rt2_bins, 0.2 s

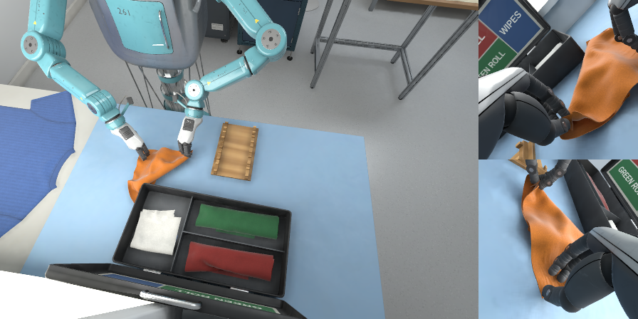R 490 41 864, 2 2 -100, 64 77 3, 16, tips 15 33 123, 21 63 125, 4 64 125. L 475 217 893, 21 -1 -98, -98 7 -21, 0, tips 15 -44 122, 22 -56 125, 4 -55 124. Base. Camera 894 441 1683, -46 -4 -89, -14 99 3

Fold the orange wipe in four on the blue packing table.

0 129 129 128 128 128 128 255 130 139 124 127 121 125 128 125 126 128 128 128 128 128 128 255 128 128 128 128 128 128 128 128 128 128 128 128
